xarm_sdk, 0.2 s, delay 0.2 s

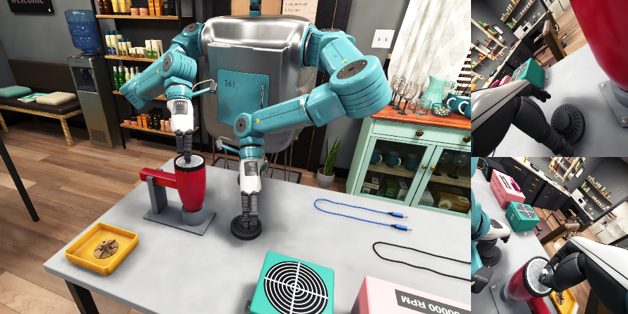R 457 38 213, 1 2 -100, 82 57 2, 1, tips 16 35 124, 16 57 125, 7 45 63. L 402 182 67, 0 1 -100, -81 -58 -1, 96, tips 15 11 123, 23 -102 125, 7 -104 126. Base. Camera 873 420 518, -75 -44 -48, -51 86 1
right.set_servo_cartesian([456.5, 38.0, 212.7, 179.1, -0.6, 124.9])
right.set_gripper_position(10)
right.move_thumb(16.1, 35.0, 123.7)
right.move_index(15.9, 57.1, 125.1)
right.move_middle(6.6, 45.1, 62.6)
left.set_servo_cartesian([402.4, 181.7, 67.1, -179.7, 0.1, -54.3])
left.set_gripper_position(850)
left.move_thumb(14.9, 10.8, 123.4)
left.move_index(23.4, -102.3, 125.5)
left.move_middle(6.9, -104.4, 125.6)
base.move(0.0, 0.0, 0.0)

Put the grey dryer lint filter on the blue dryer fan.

right.set_servo_cartesian([456.8, 36.7, 193.5, 179.9, -0.5, 124.8])
right.set_gripper_position(0)
right.move_thumb(17.0, 49.9, 118.7)
right.move_index(18.9, 42.1, 119.1)
right.move_middle(6.6, 45.1, 63.3)
left.set_servo_cartesian([403.3, 181.9, 66.6, -179.7, 0.1, -54.3])
left.move_thumb(15.0, 10.2, 123.5)
left.move_index(23.5, -104.2, 124.8)
left.move_middle(6.9, -104.6, 125.6)
base.move(0.0, -0.1, 0.0)
